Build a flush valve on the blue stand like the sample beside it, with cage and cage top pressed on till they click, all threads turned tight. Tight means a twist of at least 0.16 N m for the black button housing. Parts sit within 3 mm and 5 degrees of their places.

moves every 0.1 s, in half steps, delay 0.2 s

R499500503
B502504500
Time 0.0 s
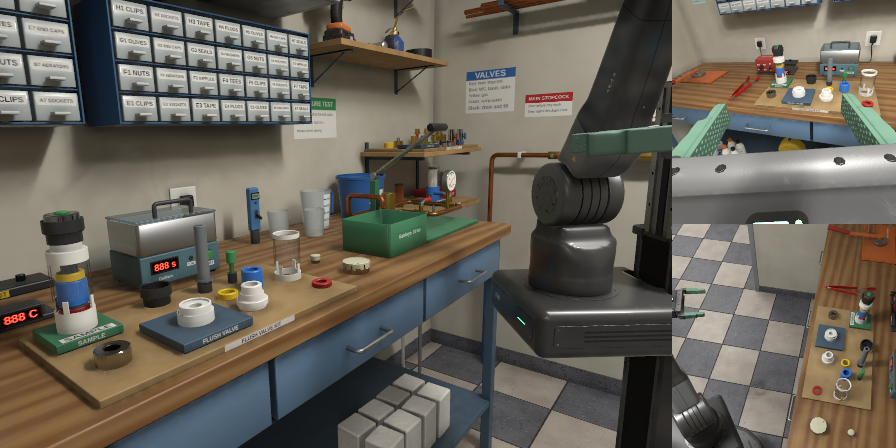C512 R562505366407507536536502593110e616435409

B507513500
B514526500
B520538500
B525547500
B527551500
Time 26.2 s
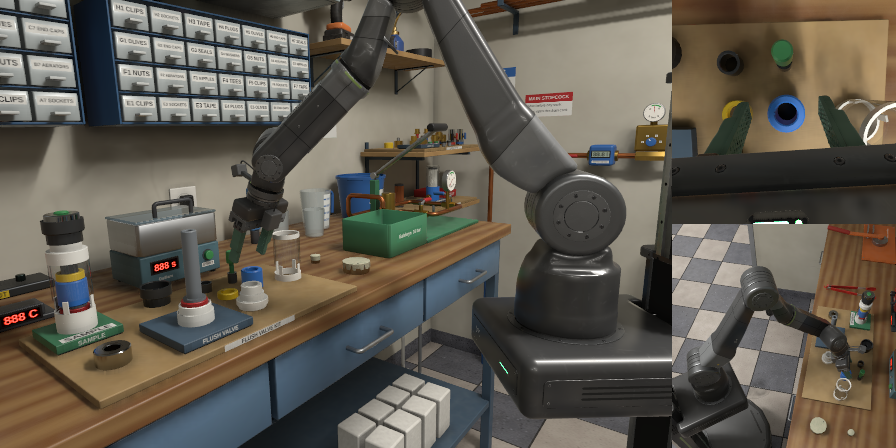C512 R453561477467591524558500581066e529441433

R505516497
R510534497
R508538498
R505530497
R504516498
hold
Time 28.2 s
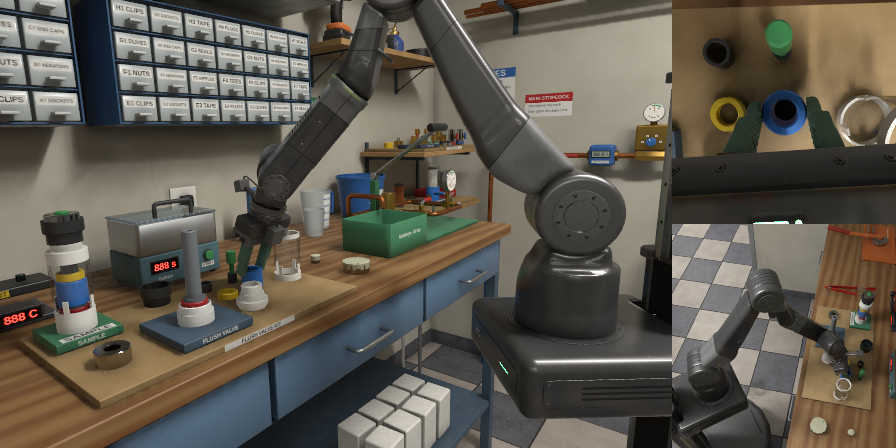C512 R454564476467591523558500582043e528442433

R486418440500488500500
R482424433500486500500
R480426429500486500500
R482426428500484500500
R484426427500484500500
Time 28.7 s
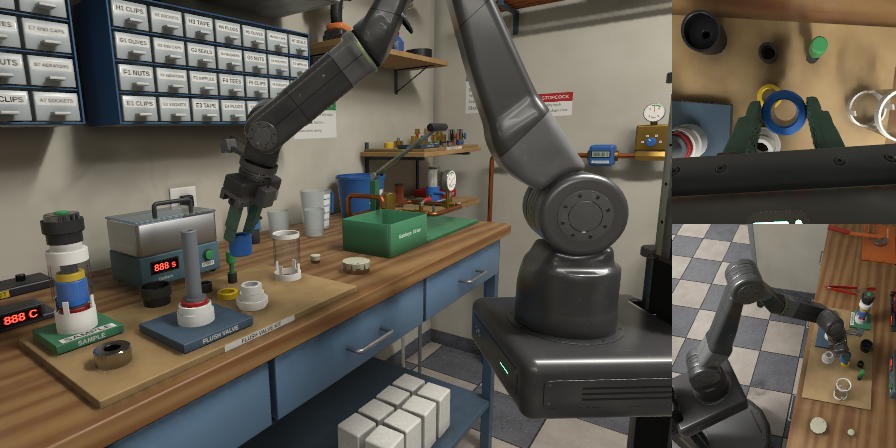C512 R450543460465591520548500588043e540434424

R482428428500486500500
R481430426498486501500
R482438424498484501500
R481462422500484500500
R481488422500484500500
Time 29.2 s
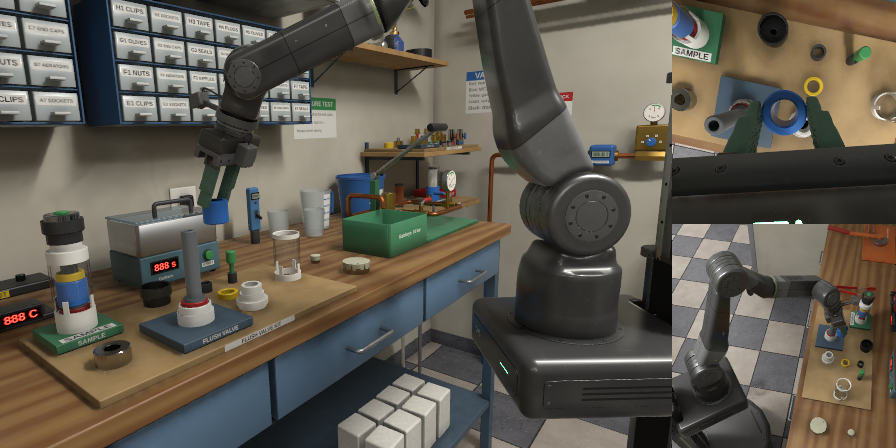C512 R445525442462591515536500593043e548430417

R484508436500488500500
R490514456498492501500
R495510478
R501504493500498500500
hold
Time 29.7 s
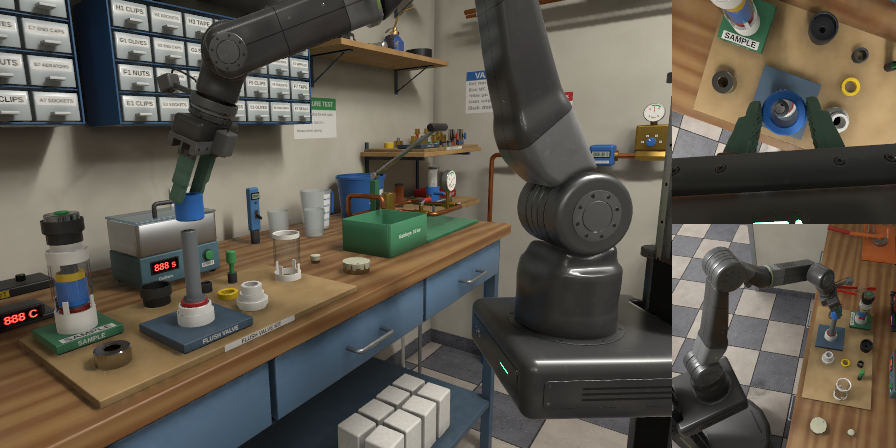C512 R440525425461591510526500597043e546431413

hold
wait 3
R504498503
hold
hold
hold
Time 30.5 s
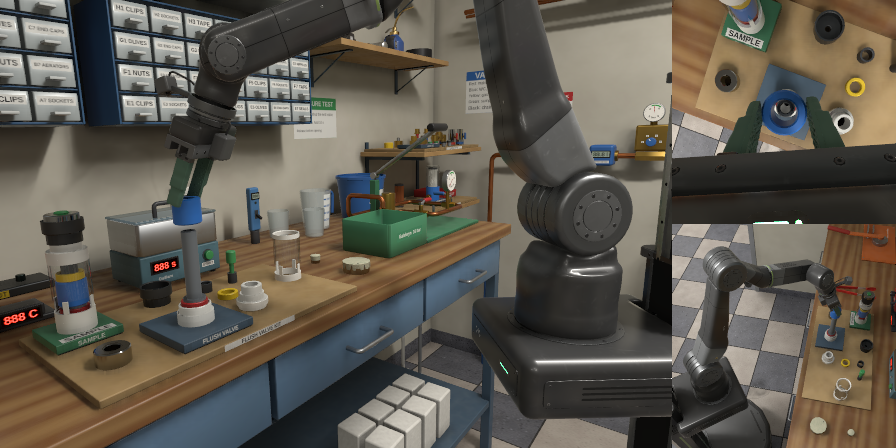C512 R440525425461591510525500597043e546431413

R500510500
R500524500
R500528500
R503526501
R504536500
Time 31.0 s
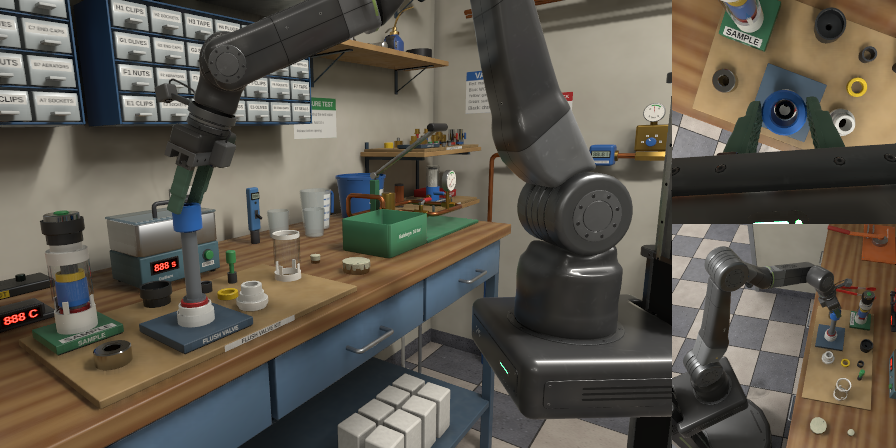C512 R440529425461592510525500597043e544432413

R503552501
R502566499
R503570501
R503568501
R503560501
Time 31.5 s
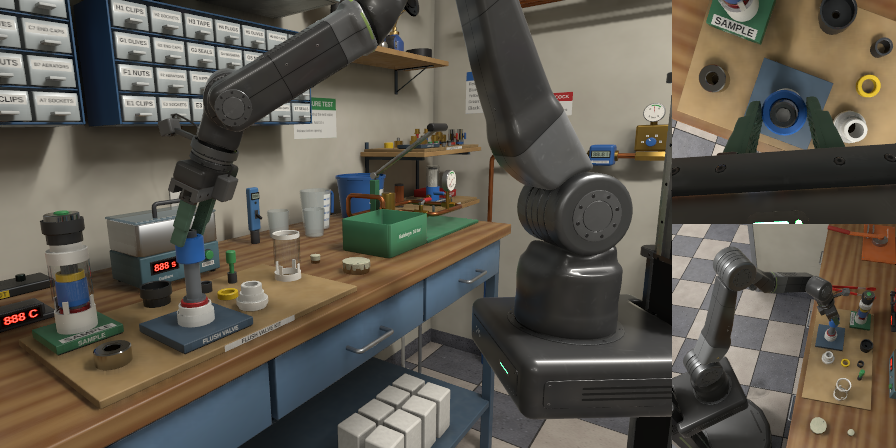C512 R440544425461592511525500597043e537436412

R503544501
R502528499500500500513
R504512500
R503502501
hold
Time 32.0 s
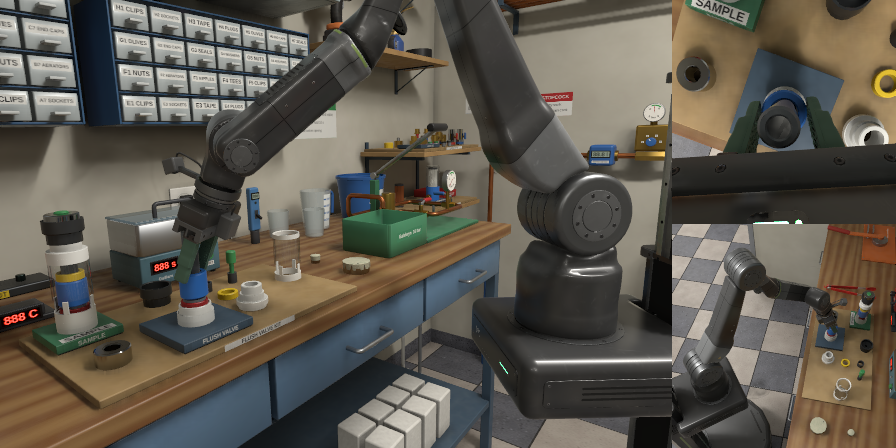C512 R440555425461592510526500597043e531439411

hold
hold
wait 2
R520482496
R540468494
R556468506500502500500
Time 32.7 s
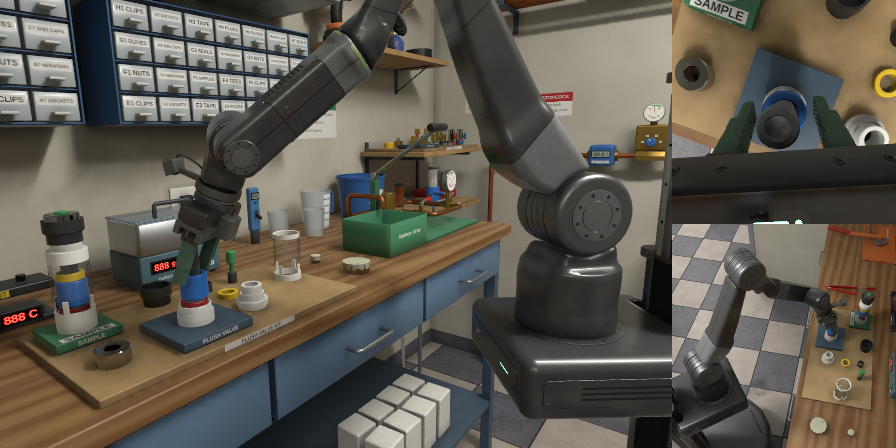C512 R441555425461592510526500597056e532438411

R562480523500506500500
R562500548500510500500
R557520567500512500506
R539534581500514500500
R518540584500514500500
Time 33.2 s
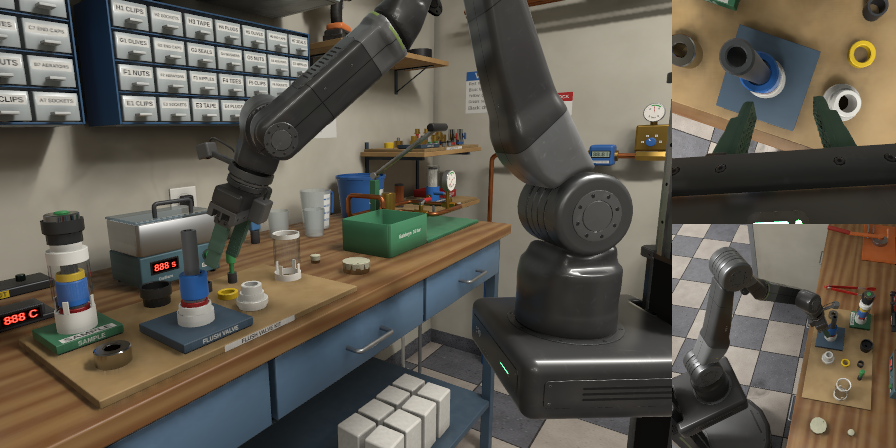C512 R456551432462591512531500595056e543432415

R487544582500514500500
R461544575501514502500
R446542568501514502500
R442536561500512500500
R451526549500510500500
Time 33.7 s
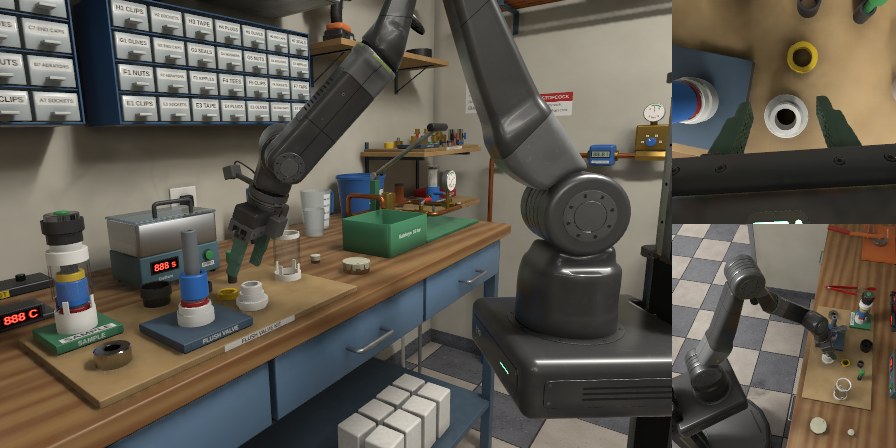C512 R454562454463591517543500590062e529440424

R466518534503508501500
R484508517
hold
hold
hold
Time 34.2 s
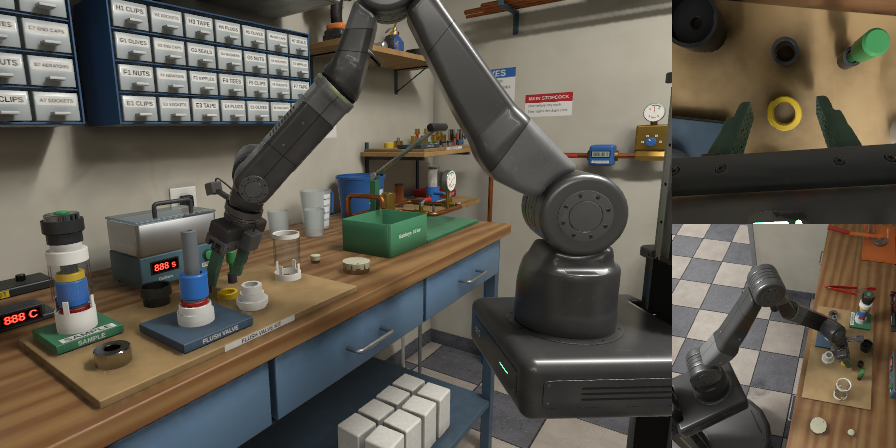C512 R444568464465591520549500587062e521446428

hold
hold
R501498497
hold
R501498497
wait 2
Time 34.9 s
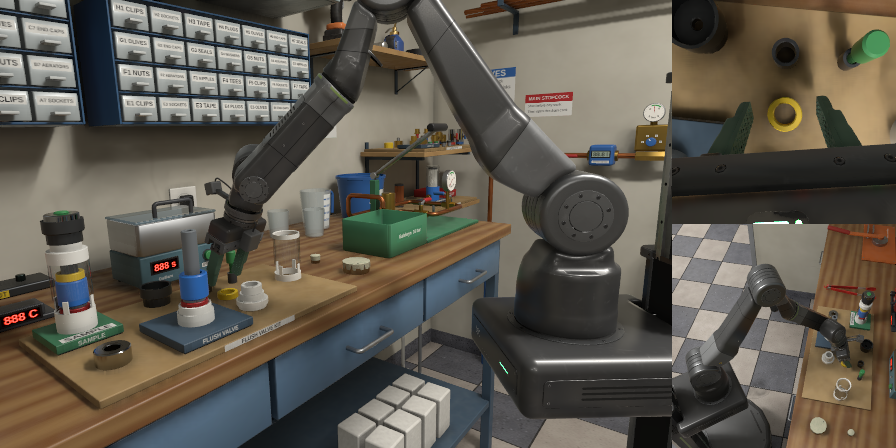C512 R443568463464591520549500587062e521446428

hold
R504514498
R507530496
R505534497
R504526498
R504514500
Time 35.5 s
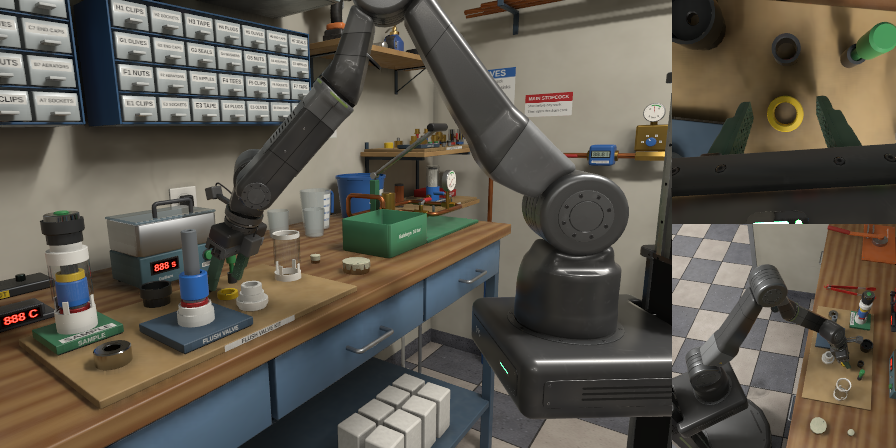C512 R444573463464591520549500587062e518449428

hold
hold
R502498499498500501474
hold
R502498499500500500500
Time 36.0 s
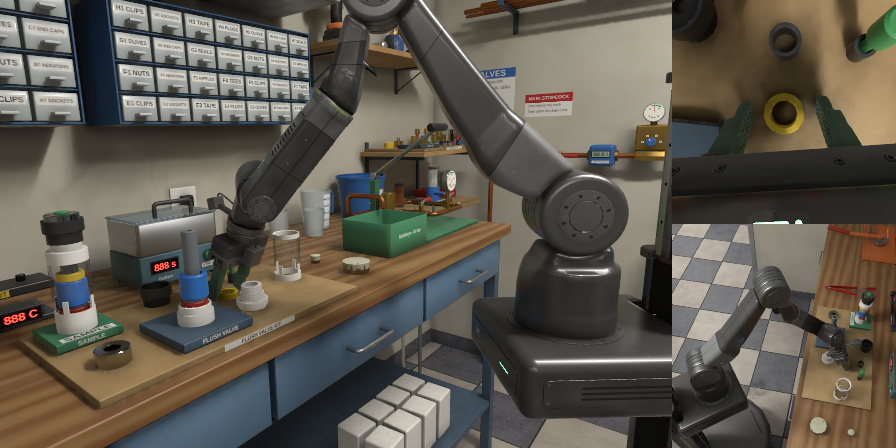C512 R444575463464591520549500587062e517450428

hold
R502498499
hold
R502498499500500500495
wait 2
R502472499
R501444497
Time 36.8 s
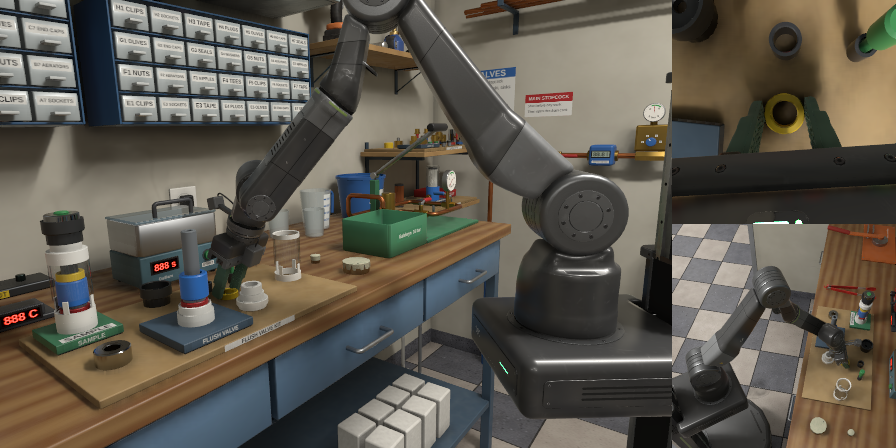C512 R444575463464591520549500587039e517450428

R500420487500498500500
R498406476500494500500
R497402461500490500500
R497408447500490500500
R495412439500488500500
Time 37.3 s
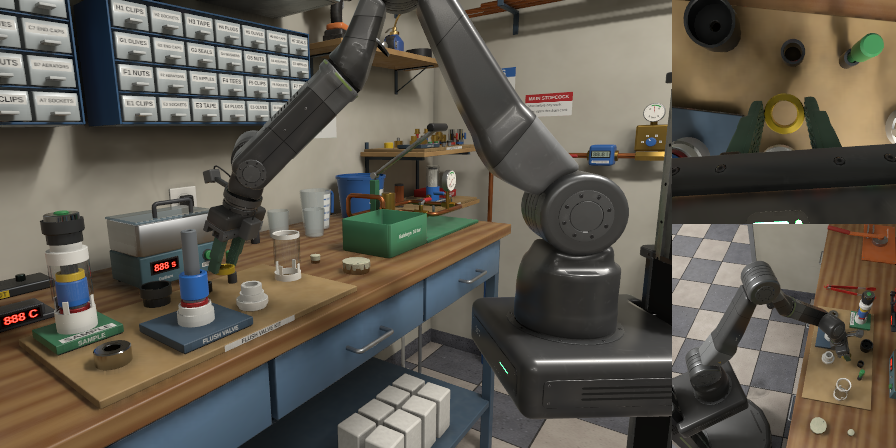C512 R444557459463591519546500589039e530440424

R493414436500486500500
R495418435500486500500
R494426433500486500500
R494454426500486500500
R493482424500486500500
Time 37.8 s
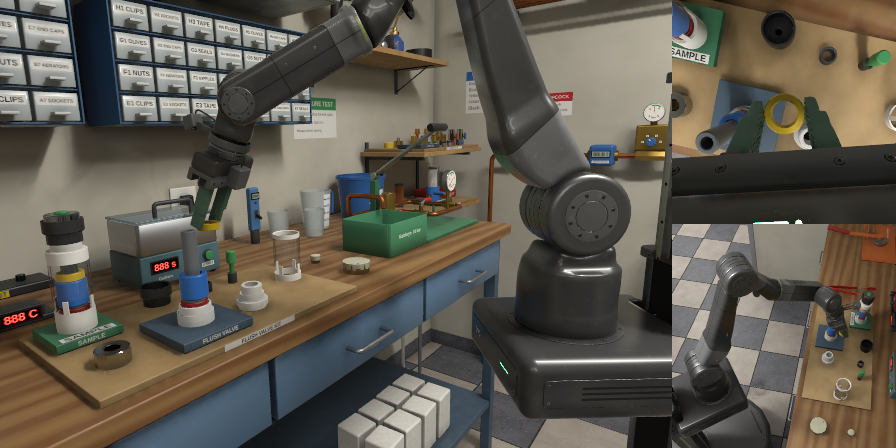C512 R441532440461591514534500594039e543432417

R493504436500490500500
R497514452498492501500
R500512475
hold
hold
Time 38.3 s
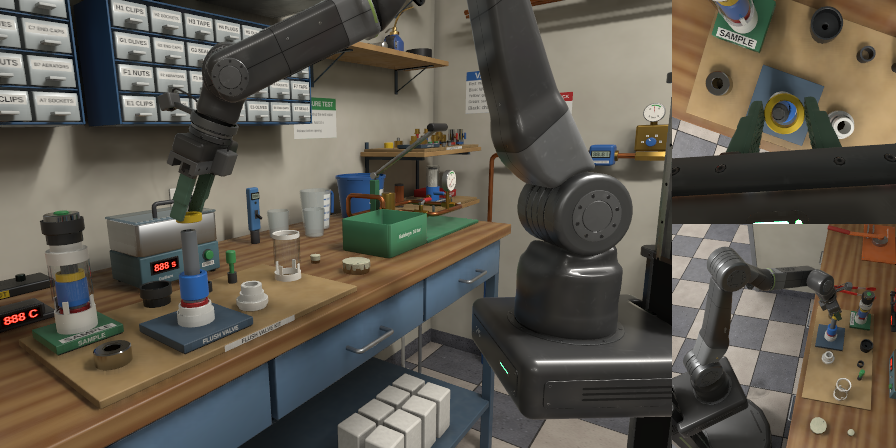C512 R440532425460591510525500597039e543432413

hold
hold
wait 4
R503506501502500499500
R503512501
R503518501
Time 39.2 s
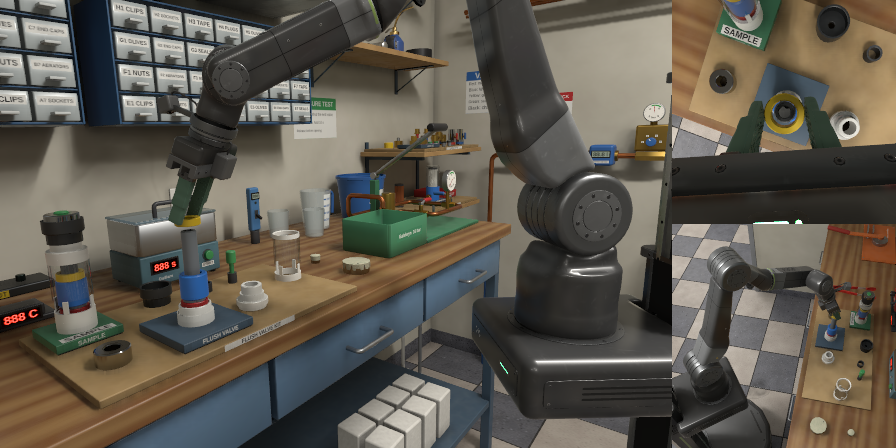C512 R440533425460591511525500597039e543433413

R503522501
R503532501500500500500
R502544499
R502554499
R503556501
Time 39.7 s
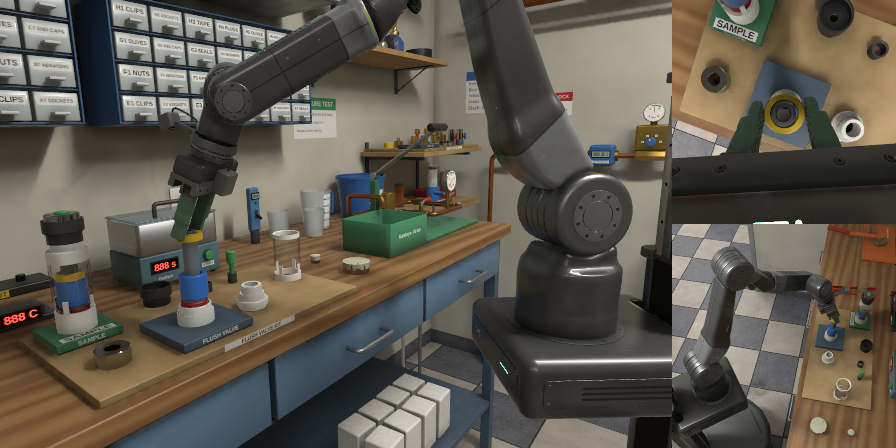C512 R440542425461591511525499597039e538435412

R503544501
R503528501500500500513
R503512501
hold
R502498499
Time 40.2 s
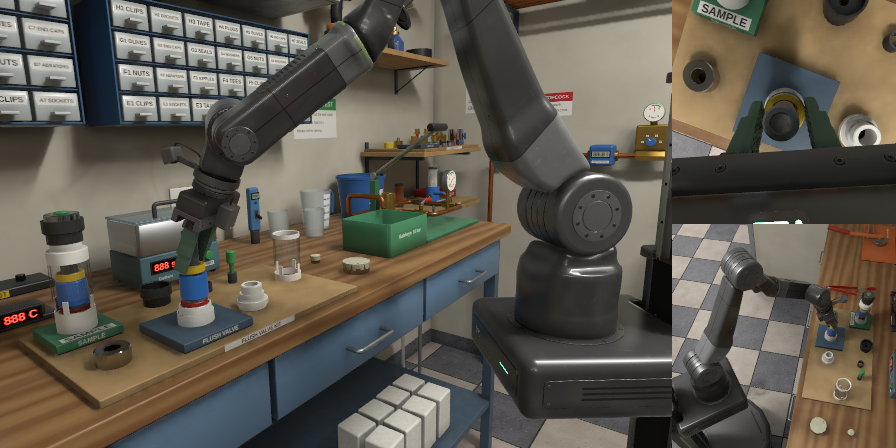C512 R440551425461591511525499597039e533438411

hold
hold
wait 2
R519484497
R538466495
R556454502500504500500
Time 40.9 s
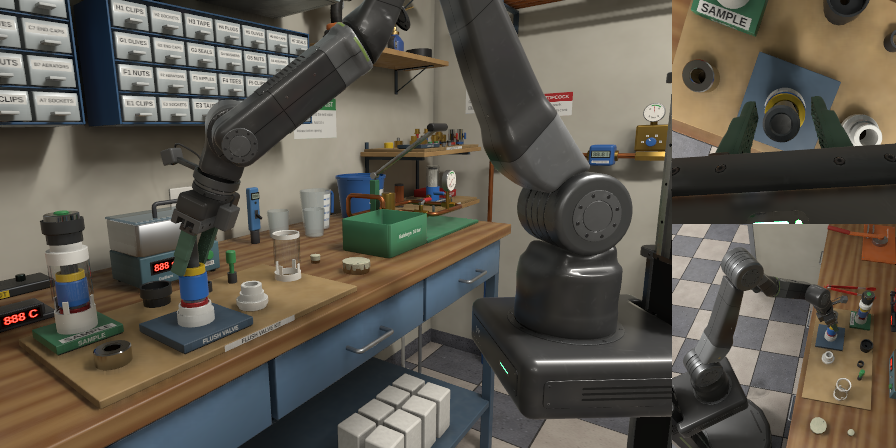C512 R440551425461591511525499597052e534437411

R561454517500506500500
R557464542500510500500
R549480567500516500527
R538496584499520498500
R530504593499520498500
